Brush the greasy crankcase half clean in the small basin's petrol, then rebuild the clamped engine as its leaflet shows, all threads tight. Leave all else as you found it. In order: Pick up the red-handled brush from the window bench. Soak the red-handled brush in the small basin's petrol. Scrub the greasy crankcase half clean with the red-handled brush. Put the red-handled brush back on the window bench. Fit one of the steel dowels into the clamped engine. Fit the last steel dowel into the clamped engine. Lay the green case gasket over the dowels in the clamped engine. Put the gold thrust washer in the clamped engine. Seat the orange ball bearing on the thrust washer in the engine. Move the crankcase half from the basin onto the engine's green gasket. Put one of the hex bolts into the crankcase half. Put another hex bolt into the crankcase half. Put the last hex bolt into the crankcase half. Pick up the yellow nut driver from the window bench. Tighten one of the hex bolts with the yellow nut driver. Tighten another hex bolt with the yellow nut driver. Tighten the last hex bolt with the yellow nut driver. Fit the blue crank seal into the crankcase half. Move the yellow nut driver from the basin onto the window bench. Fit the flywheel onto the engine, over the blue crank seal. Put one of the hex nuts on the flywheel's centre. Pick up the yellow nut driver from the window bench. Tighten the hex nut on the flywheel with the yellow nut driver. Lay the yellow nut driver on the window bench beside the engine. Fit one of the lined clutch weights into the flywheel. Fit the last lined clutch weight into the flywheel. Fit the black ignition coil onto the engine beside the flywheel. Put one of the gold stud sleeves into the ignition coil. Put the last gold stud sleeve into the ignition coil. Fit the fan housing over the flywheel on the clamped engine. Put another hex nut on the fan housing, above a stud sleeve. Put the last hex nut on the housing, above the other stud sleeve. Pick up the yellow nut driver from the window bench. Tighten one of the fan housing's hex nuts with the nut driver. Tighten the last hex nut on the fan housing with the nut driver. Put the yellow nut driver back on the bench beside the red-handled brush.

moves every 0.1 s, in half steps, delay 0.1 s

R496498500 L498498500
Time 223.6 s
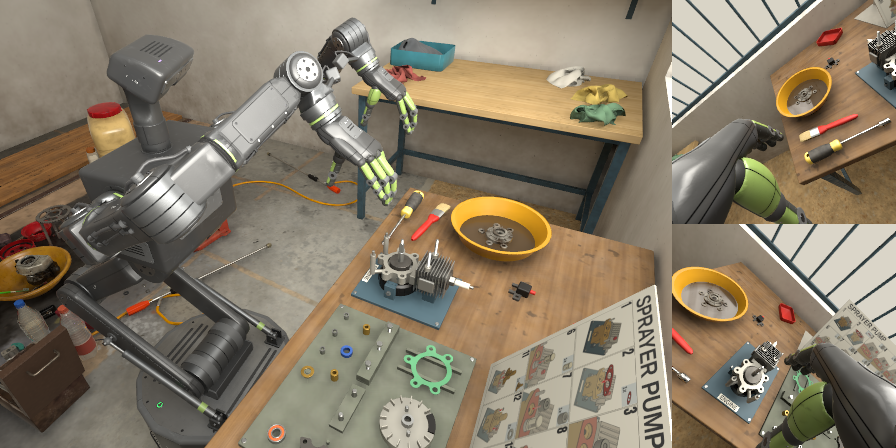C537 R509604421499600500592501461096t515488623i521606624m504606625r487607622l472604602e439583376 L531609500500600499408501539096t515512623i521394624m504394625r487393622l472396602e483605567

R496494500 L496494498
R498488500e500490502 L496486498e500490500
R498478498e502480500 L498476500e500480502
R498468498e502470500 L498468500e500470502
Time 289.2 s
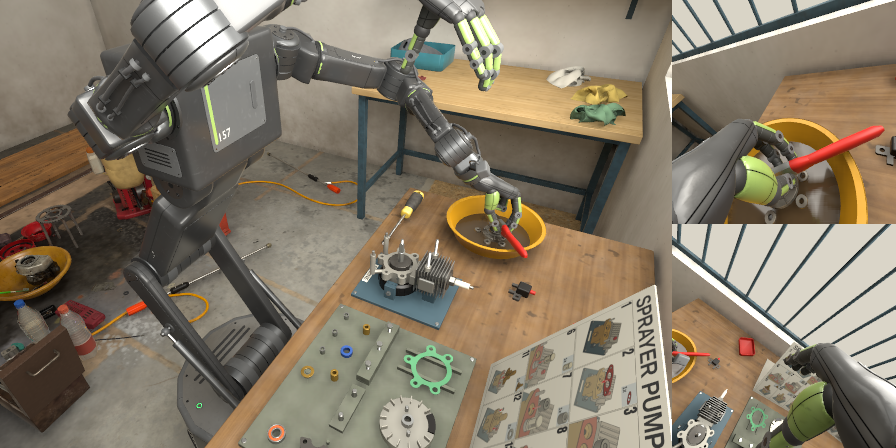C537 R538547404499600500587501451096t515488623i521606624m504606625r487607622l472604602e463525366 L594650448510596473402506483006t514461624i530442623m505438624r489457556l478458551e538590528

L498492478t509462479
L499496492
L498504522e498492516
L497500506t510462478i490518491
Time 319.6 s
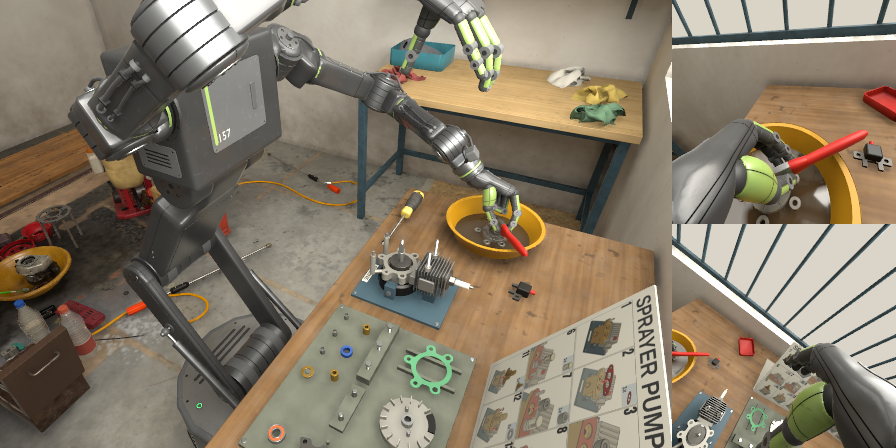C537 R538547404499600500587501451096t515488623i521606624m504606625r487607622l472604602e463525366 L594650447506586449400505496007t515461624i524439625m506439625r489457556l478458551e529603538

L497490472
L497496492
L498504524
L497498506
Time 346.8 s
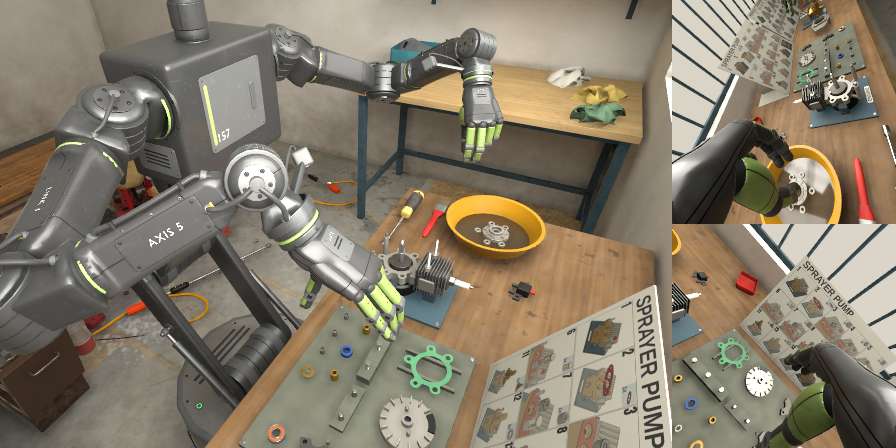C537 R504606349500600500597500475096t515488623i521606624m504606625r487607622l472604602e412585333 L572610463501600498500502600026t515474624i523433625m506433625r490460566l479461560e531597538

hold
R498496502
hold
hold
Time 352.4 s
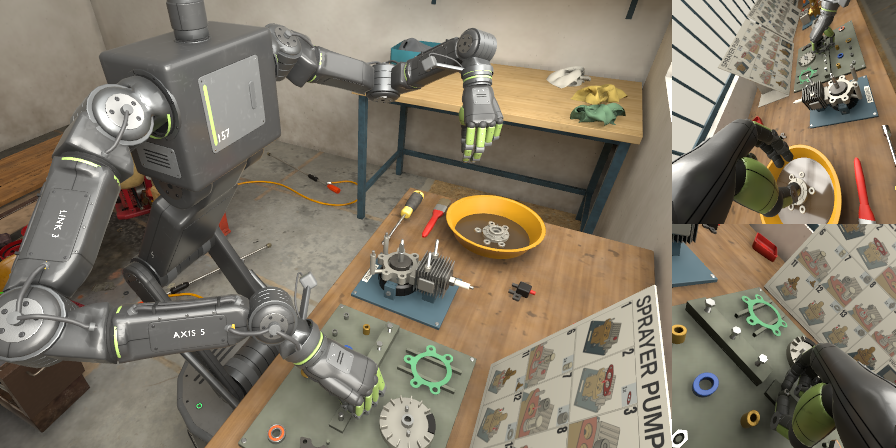C537 R507659348509600500596492475000t518535606i519556608m506544574r490540566l479539560e404604340 L572610463501600498500502600026t515474624i523433625m506433625r490460566l479461560e531597538

Rt500502498i500498498m500500498r500500498l500500498
Rt501504498i501497498m500500497r500500497
Ri501496498m500500497l501500497
R498498500t500504499m500500497r500500497
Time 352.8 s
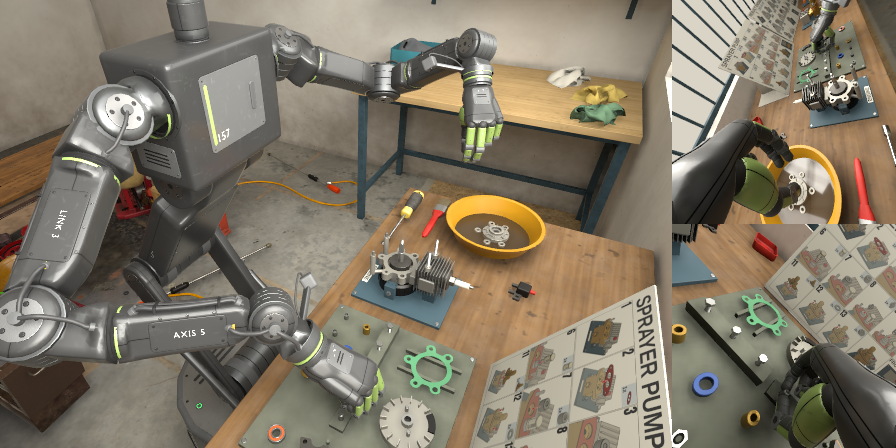C537 R507659348508600500596492475000t518535605i519555607m506544572r490540564l479539558e404604340 L572610463501600498500502600026t515474624i523433625m506433625r490460566l479461560e531597538

Rm500500497r500500497l501501497
Ri500496499m500500497r500500497
Rm500500497r500500497l500500498
Rm500500497r500500497l500500498
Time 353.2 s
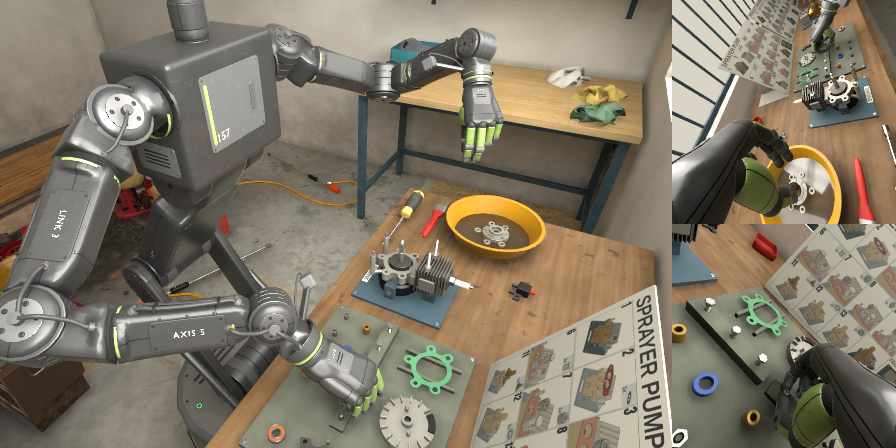C537 R507659348508600500596492475000t518536605i519554607m506544569r491540561l479540555e404604340 L572610463501600498500502600026t515474624i523433625m506433625r490460566l479461560e531597538

R498494500
R498488500t501504498m500500497r499501498l500501498
R498478500
R498470500
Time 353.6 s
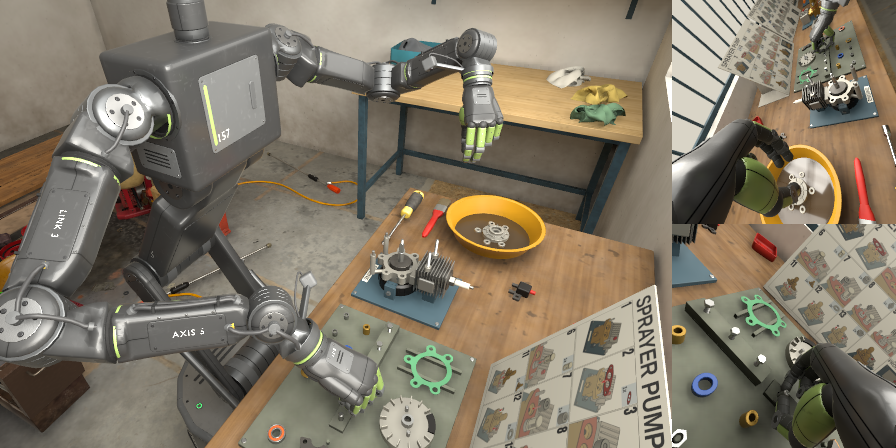C537 R507658348508600500596492475000t518536606i519554608m506544565r490540558l479540552e404604340 L572610463501600498500502600026t515474624i523433625m506433625r490460566l479461560e531597538

R498474502m500501498r500501499l500501499
R498486502
hold
Rr500502499
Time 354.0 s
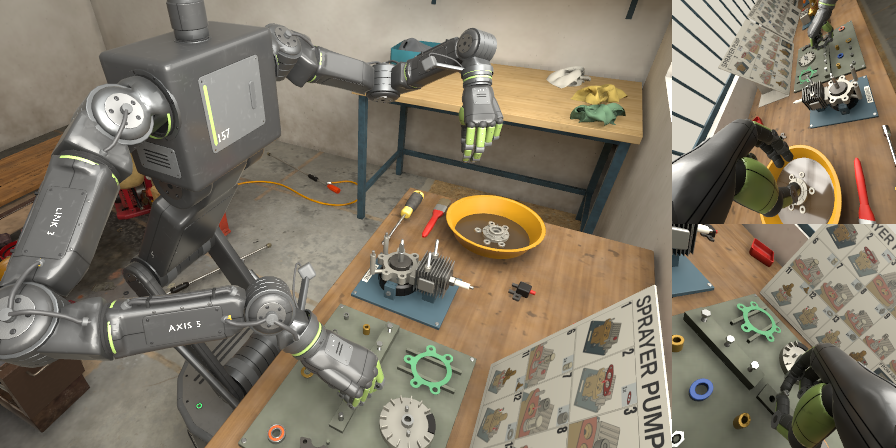C537 R507654348509600500596492475000t518536606i519554608m506545562r490542557l478542551e404602339 L572610463501600498500502600026t515474624i523433625m506433625r490460566l479461560e531597538

hold
R505494515500490500500
R516484538500476500500
R526476561500464500500
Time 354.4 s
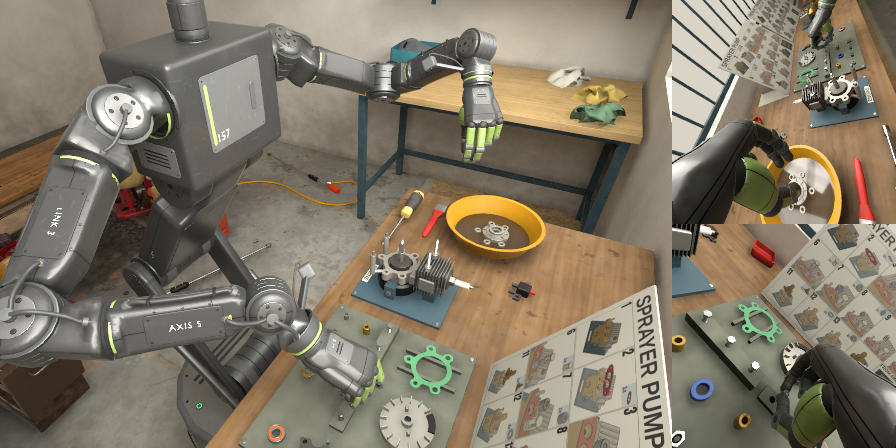C537 R508654349509600500597492478000t518536606i519554608m506545562r490543556l478542551e404602339 L572610463501600498500502600026t515474624i523433625m506433625r490460566l479461560e531597538

R532470578502454500500e547494495
R537466586502448502500
R537466588500446502500
R537466588500446500500
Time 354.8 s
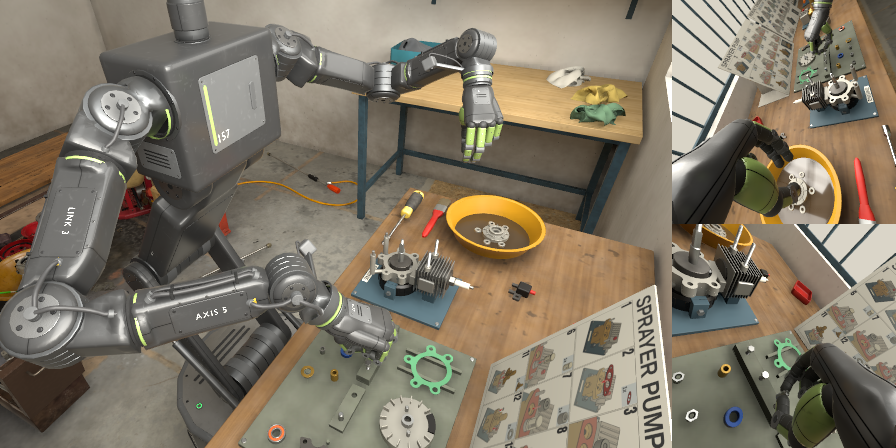C537 R515648365508600502599492511000t518536606i519554608m506545562r490543556l478542551e414601338 L572610463501600498500502600026t515474624i523433625m506433625r490460566l479461560e531597538

R537466586502446500500
R537466588502446500500
R537466588500448500500
R535466586500448500500
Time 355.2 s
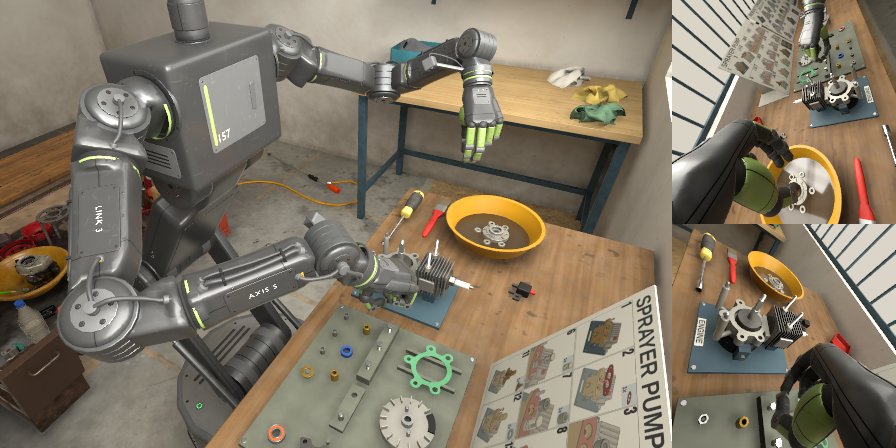C537 R523641385506600505586492550000t518536606i519554608m506545562r490543556l478542551e430602341 L572610463501600498500502600026t515474624i523433625m506433625r490460566l479461560e531597538

R537466586502446500500
R537470588500446500500
R537478590500448500500
R534496584500448500500
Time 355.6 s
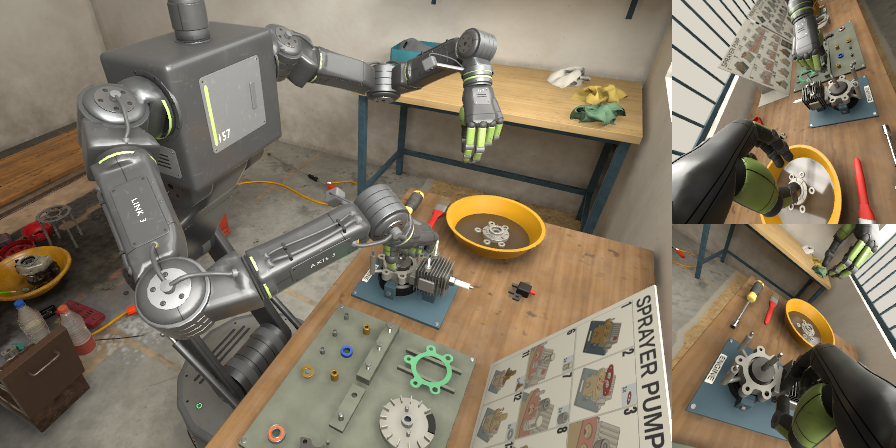C537 R532634405503600506559493580000t518536606i519554608m506545562r490543556l478542551e451600349 L572610463501600498500502600026t515474624i523433625m506433625r490460566l479461560e531597538

R529526571500448500500
R519546548500460500500
R506552521500482498500
R498540502500496498500
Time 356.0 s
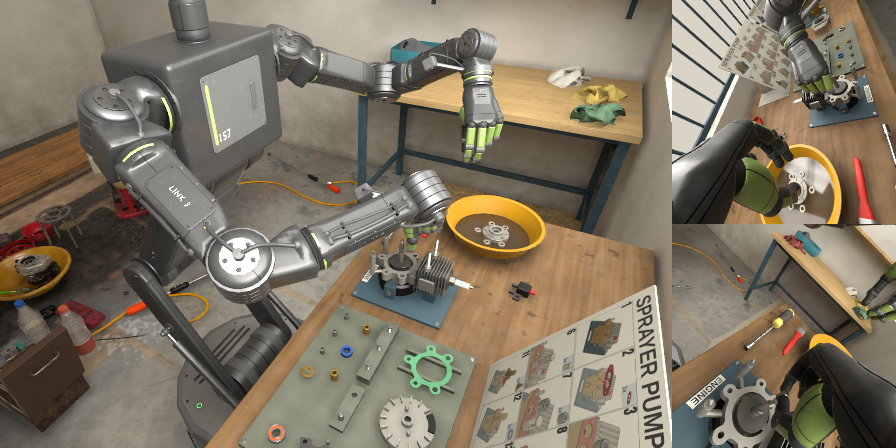C537 R539639421501600506527494596000t518536606i519554608m506545562r490543556l478542551e467601363 L573611464501600498500502600026t515474624i523433625m506433625r490460566l479461560e531597538

R494518495
hold
hold
hold
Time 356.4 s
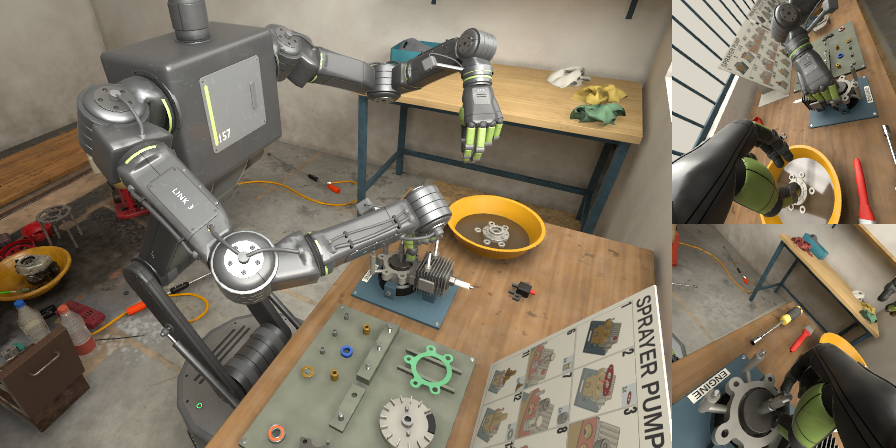C537 R539644421501600506525493597000t518536606i519554608m506545562r490543556l478542551e466603365 L572610463501600498500502600026t515474624i523433625m506433625r490460566l479461560e531597538

R504498502502500498500
R510500503507500495500
R512500501507500495500
R512500501507500495500
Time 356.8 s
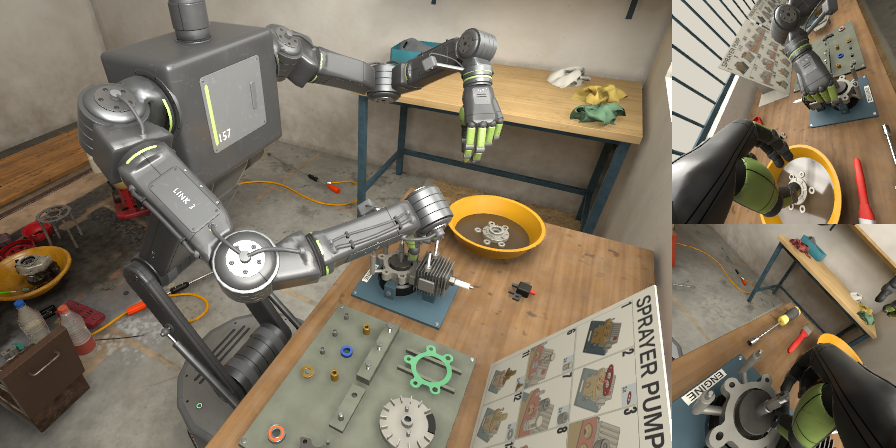C537 R540645422503600509525491597000t518536606i519554608m506545562r490543556l478542551e466604366 L572610464501600498500502600026t515474624i523433625m506433625r490460566l479461560e531597538

hold
hold
hold
hold
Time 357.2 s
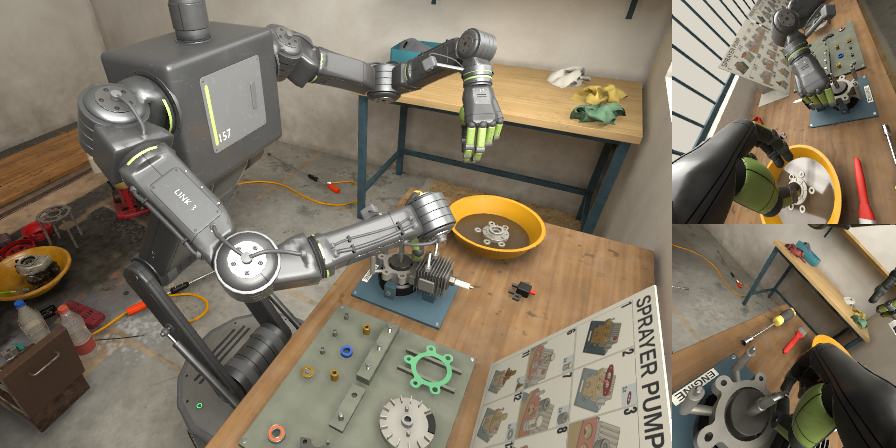C537 R542645422505599511524488596000t518536606i519554608m506545562r490543556l478542551e467605366 L572610464501600498500502600026t515474624i523433625m506433625r490460566l479461560e531597538

hold
R496498498
hold
hold
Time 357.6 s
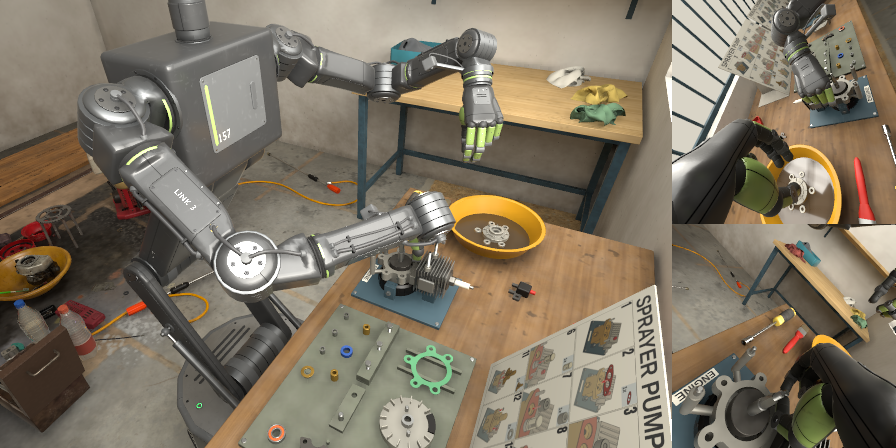C537 R542645422505599511524488596000t518536606i519554608m506545562r490543556l478542551e466605366 L572610464501600498500502600026t515474624i523433625m506433625r490460566l479461560e531597538

hold
hold
R498500498
hold
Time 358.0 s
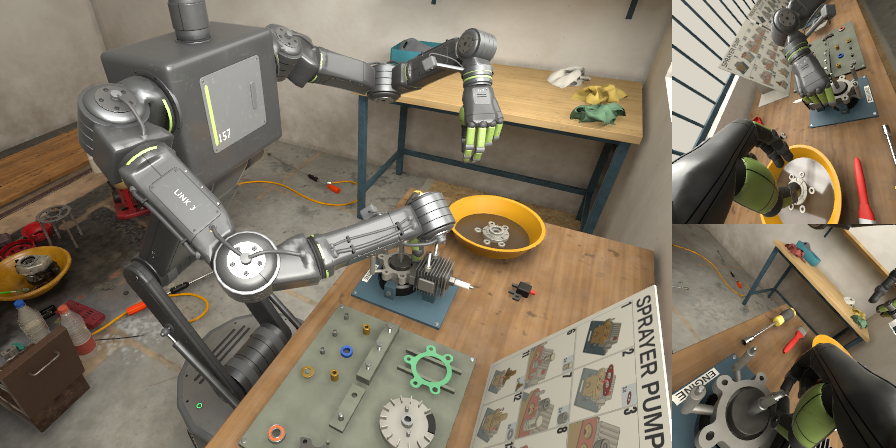C537 R542645422505599511524488596000t518536606i519554608m506545562r490543556l478542551e466605366 L572610464501600498500502600026t515474624i523433625m506433625r490460566l479461560e531597538

R498500500
R498500502
R496502502
hold
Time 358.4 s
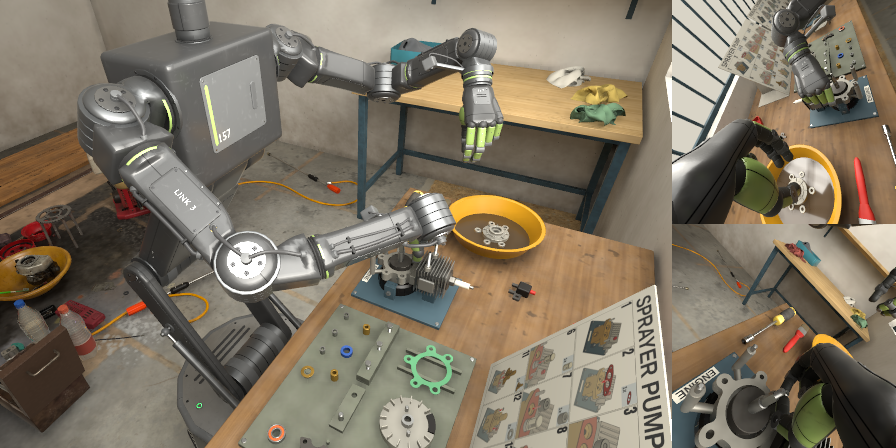C537 R542645422505599511524488596000t518536606i519554608m506545562r490543556l478542551e467605367 L572610464501600498500502600026t515474624i523433625m506433625r490460566l479461560e531597538

R496502500
hold
hold
R498502500
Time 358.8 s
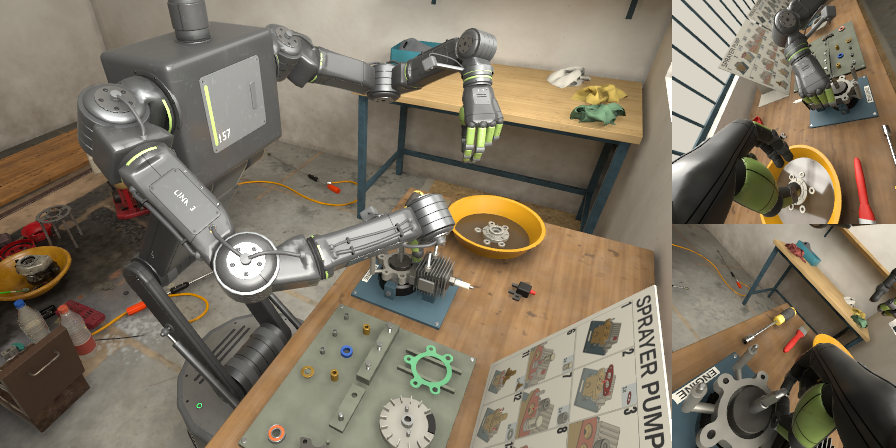C537 R542646422505599511524488596000t518535605i519554608m506545562r490543556l478542551e466605366 L572610464501600498500502600026t515474624i523433625m506433625r490460566l479461560e531597538

R498504500
Re502494500
hold
hold
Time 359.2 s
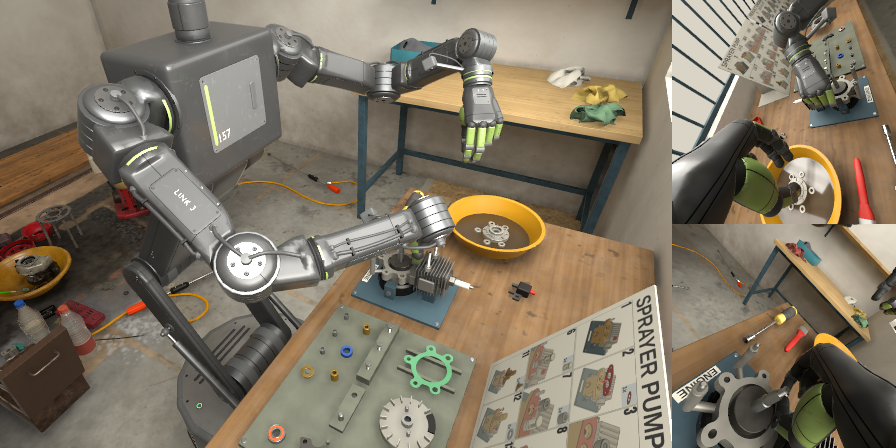C537 R542646422505599511524488596000t518535606i519554608m506545562r490543556l478542551e466605366 L572610464501600498500502600026t515474624i523433625m506433625r490460566l479461560e531597538

hold
Rt500502500i500498499
Rt501500500i500499500
Rt500498500i500502500
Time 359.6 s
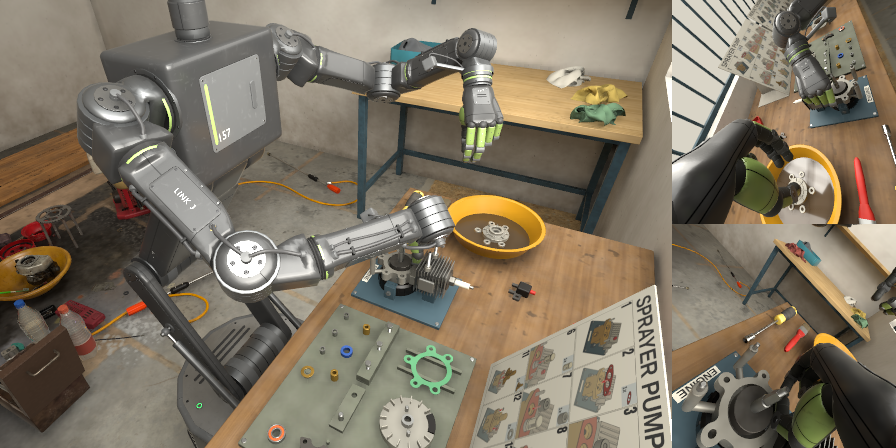C537 R542646422505599511524488596000t518535606i519554608m506545562r490543556l478542551e466604366 L572610464501600498500502600026t515474624i523433625m506433625r490460566l479461560e531597539

Rt500496501i499504500
Rt500495500i500505499
Rt500497500i499506500m500499502r500499501l500499501
Rt500500499m500499503r500499502
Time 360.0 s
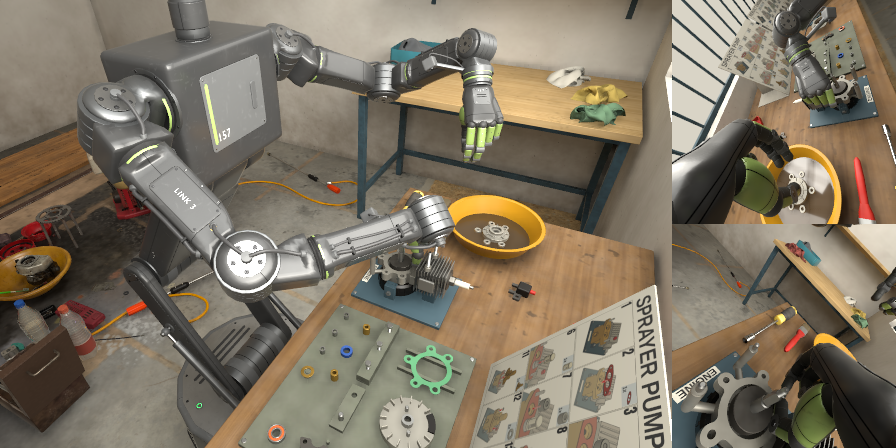C537 R542646422505599511524488596005t518531607i518558608m506545562r490543556l478542551e466604366 L572610464501600498500502600026t515474624i523433625m506433625r490460566l479461560e531597539

Rl500500501
Rl500500501
hold
hold
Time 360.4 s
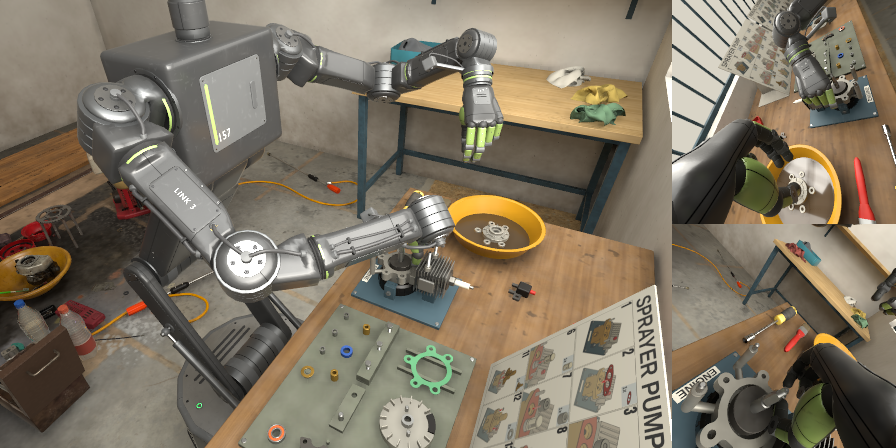C537 R542646422505599511524488596007t518531606i518562608m506544565r490542558l478541552e466604366 L572610464501600498500502600026t515474624i523433625m506433625r490460566l479461560e531597539

R496478500
R496460500
R498454498t499501501m500500504r500498503l501500502
R498458498m500500506r500499505l500500503
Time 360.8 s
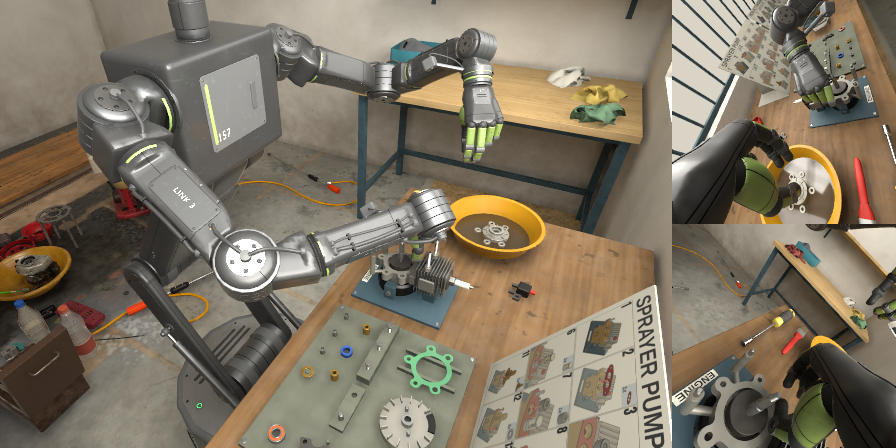C537 R542642422505599511524488596007t518531606i518562608m506544565r490542558l478541553e467603365 L572610464501600498500502600026t515474624i523433625m506433625r490460566l479461560e531597538

R496474500m500500506l501499505
Rm500500505r500500503
Rm500500502r500500502l500500502
R498498500m500500502r500500502l500500501
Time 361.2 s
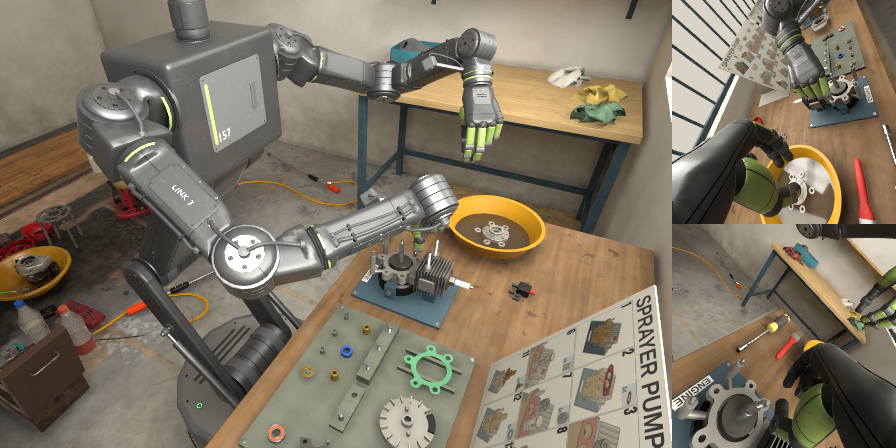C537 R542637421505599511524488596006t517532607i518562608m506544572r490541563l479540557e467601364 L572610464501600498500502600026t515474624i523433625m506433625r490460566l479461560e531597539

R496494498t500498500i500501500r500500502
R491474487500498500500
R485454472500496500500t500499500r500499501l500499501
R471456447500494500500
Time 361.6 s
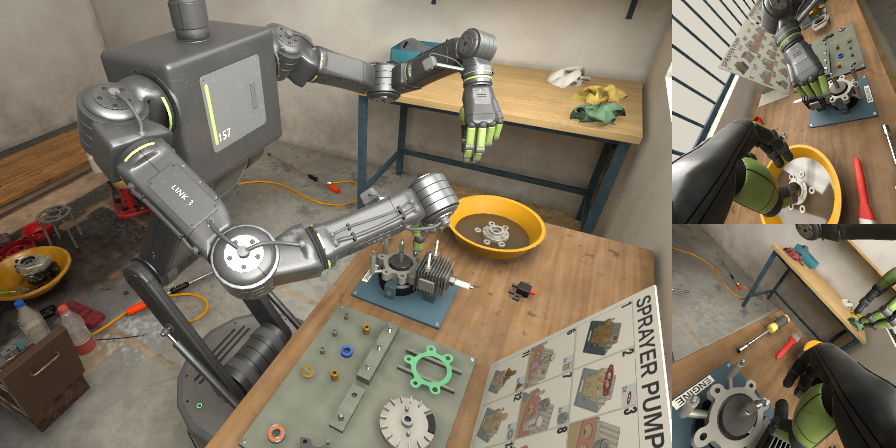C537 R542635420505599511524488596008t517531606i518563608m506544574r490541565l478540558e467600363 L572610464501600498500502600026t515474624i523433625m506433625r490460566l479461560e531597539

R460472423498492500500
R453492413498492502500
R453506411500492502500e456496459
R453514411500492502500e456496461
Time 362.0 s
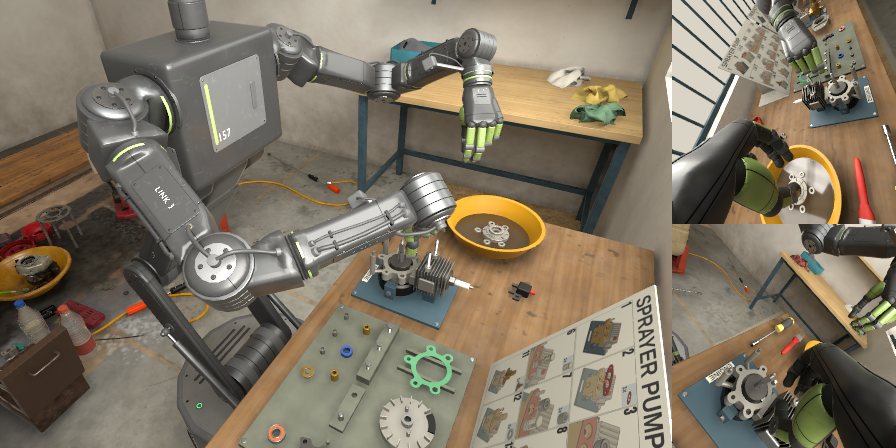C537 R534629405504599510519489598008t517531606i518563608m506544574r490540566l478539559e460597355 L572610463501600498500502600026t515474624i523433625m506433625r490460566l479461560e531597539

R455518411500492500500
R455520413500492500500
R455522413500492502500
R455522413498492502500
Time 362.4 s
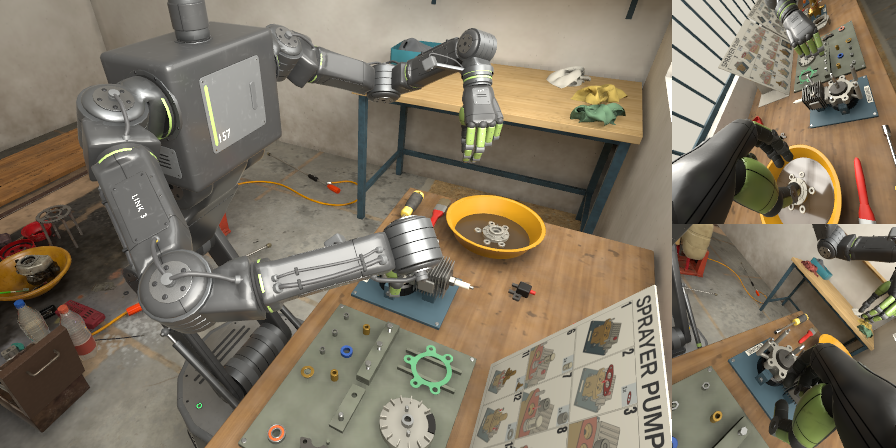C537 R524633386504599511513489599008t517531606i518563608m506544574r490540566l478539559e449597347 L572610464501600498500502600026t515474624i523433625m506433625r490460566l479461560e531597539

R455522413498492502500
R453522413500492502500
R455522413500494500500e476488483
R455520413498494500500
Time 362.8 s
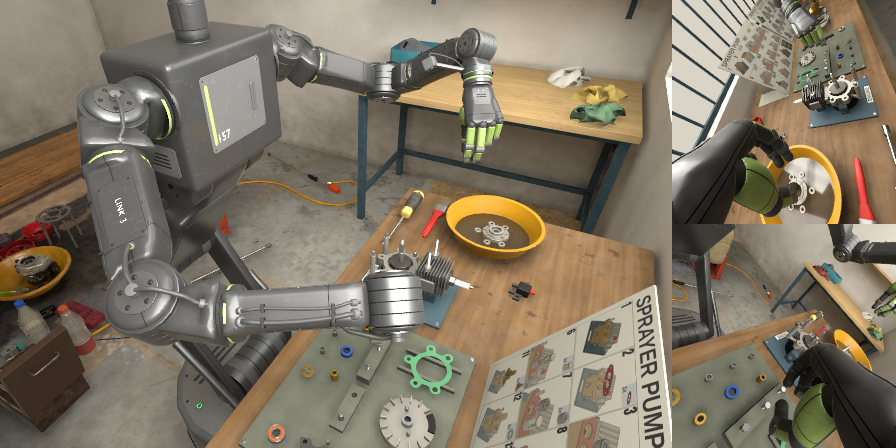C537 R515639366503599510507490599008t517531606i518563608m506544574r490540566l478539559e441597343 L572610463501600498500502600026t515474624i523433625m506433625r490460566l479461560e531597539

R455522413498492502500
R456528417498492502500
R461534426498492500500
R473542451
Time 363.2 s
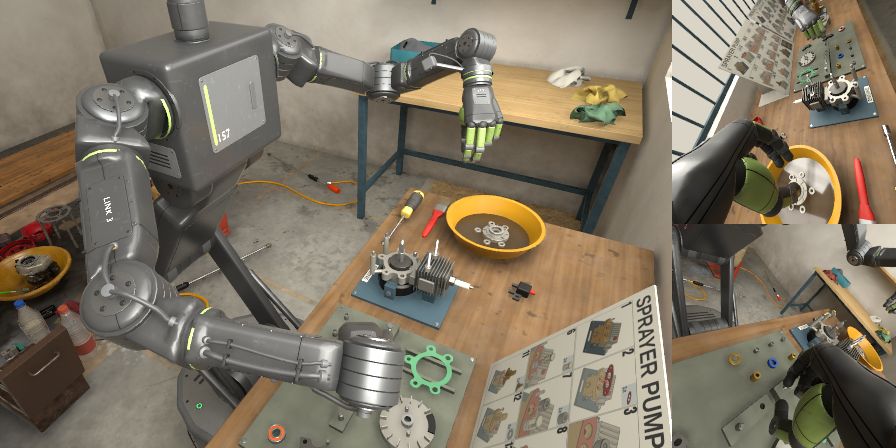C537 R505645346502600509502491600008t517531606i518563608m506544574r490540566l478539559e437595340 L572610463501600498500502600026t515474624i523433625m506433625r490460566l479461560e531597539

R486546478500496502500
R497528494
R500508500498500500500
R498498502
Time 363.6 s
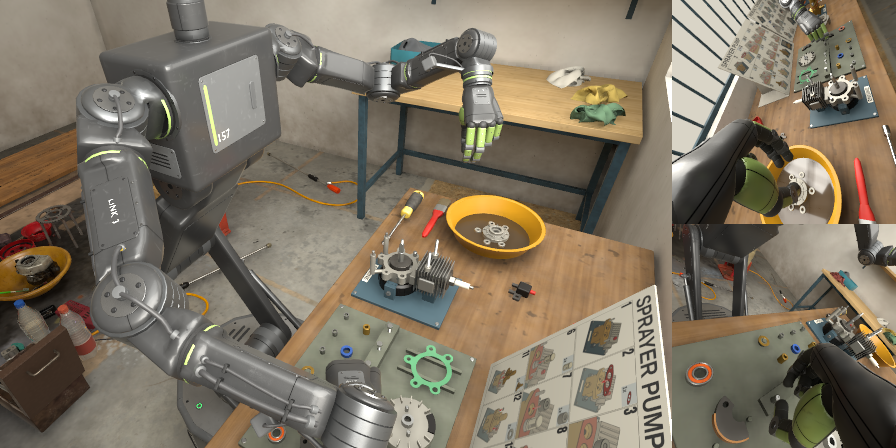C537 R502653339501600509498491600008t517531606i518563608m506544574r490540566l478539559e439597342 L572610463501600498500502600026t515474624i523433625m506433625r490460566l479461560e531597539

hold
hold
hold
hold
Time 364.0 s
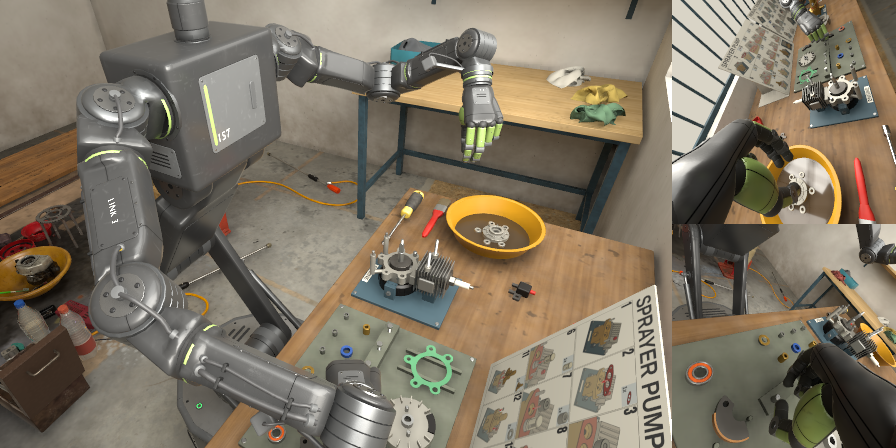C537 R502653339502600508499492600008t517531606i518563608m506544574r490540566l478539559e439597342 L572610463501600498500502600026t515474624i523433625m506433625r490460566l479461560e531597539

R500498502
hold
R500498502
hold
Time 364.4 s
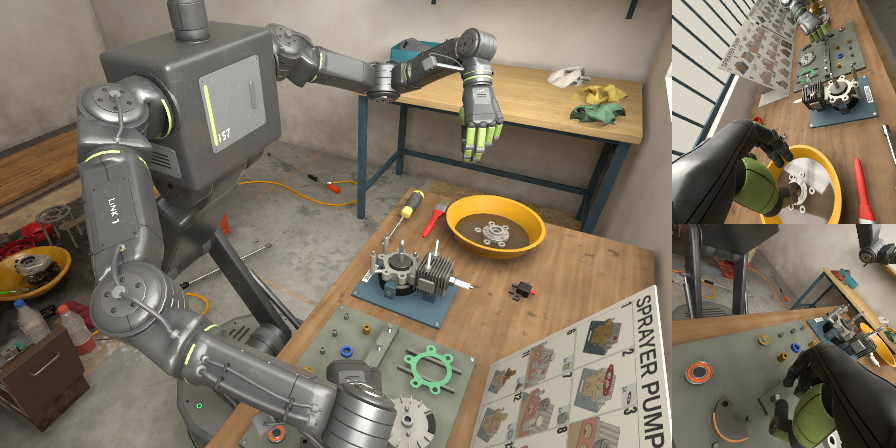C537 R502654339502600508499492600008t517531606i518563608m506544574r490540566l478539559e439597342 L572610463501600498500502600026t515474624i523433625m506433625r490460566l479461560e531597539

hold
hold
R499514506
R499528508498502500500
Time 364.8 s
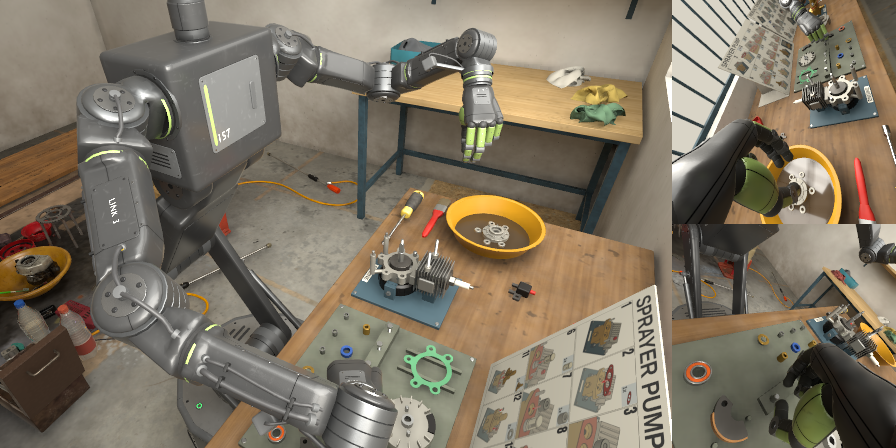C537 R502654339502600508499492600008t517531606i518563608m506544574r490540566l478539559e439597342 L572610463501600498500502600026t515474624i523433625m506433625r490460566l479461560e531597539

R499530506
R500524502
R498514502
hold
